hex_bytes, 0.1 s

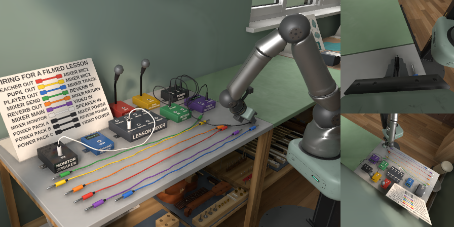R 386 671 1353, 61 64 46, 61 0 -80, 11. Base. Camera 687, 1 43 90, 100 -3 0

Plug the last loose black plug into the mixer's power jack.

8527FD7B68047DD81BFFF800800800
